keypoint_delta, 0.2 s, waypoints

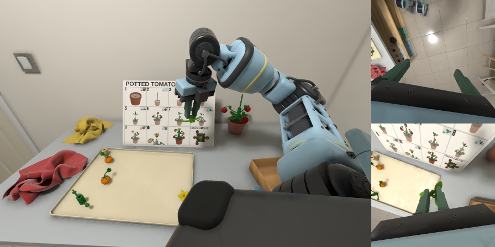R 17 238 446, -12 97 21, 88 0 48, 17. L -414 53 -243, 0 100 0, -50 0 -87, 110. Base. Head -60 32. Camera 464, 0 53 85, 100 0 0

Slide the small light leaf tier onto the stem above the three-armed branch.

R539488530503499510493498505 L500500500
